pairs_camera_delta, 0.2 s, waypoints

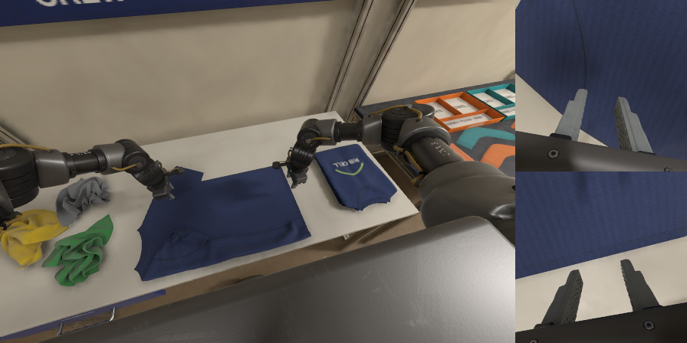R 149 42 820, -3 50 87, -26 -84 47, 46. L -367 89 785, -5 44 90, 26 88 -41, 33. Base. Head -14 54. Camera 1602, 0 -58 -81

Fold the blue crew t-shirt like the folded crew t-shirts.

R: position x=+0 y=+0 z=+1 rotation rx=-0.1 ry=+0.0 rz=+0.0 | L: position x=+0 y=+0 z=+1 rotation rx=-0.1 ry=+0.0 rz=+0.0 | base forward=+51 left=+0 turn_left=+0.0
